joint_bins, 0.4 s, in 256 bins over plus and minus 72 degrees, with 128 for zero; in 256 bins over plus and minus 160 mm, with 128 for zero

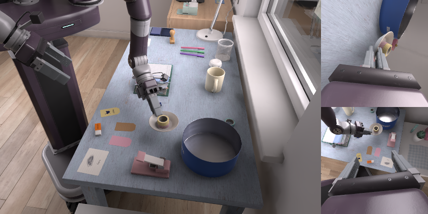R joints -6 19 17 137 117 39 2, 374 -31 316, 33 60 -73, 91 -40 8, 94. L joints 17 51 67 69 -26 -60 -95, 474 227 73, 79 -16 -59, 58 -12 81, 12. Torso joints 813. Camera 1008 -173 706, -59 45 -67, 60 80 1

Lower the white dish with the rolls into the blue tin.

128 128 128 128 128 128 128 255 129 118 117 130 123 144 139 0 128
